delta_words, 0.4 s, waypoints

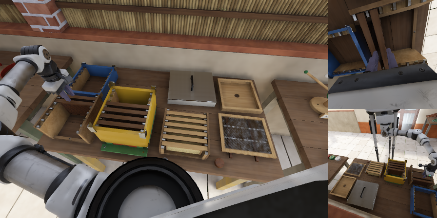R -454 536 458, 0 100 0, -13 0 -99, 25. Base. Head -15 54. Camera 709, 0 81 58, 100 0 0

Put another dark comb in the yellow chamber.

R down 53 away 1 tipaway 0 B500500500
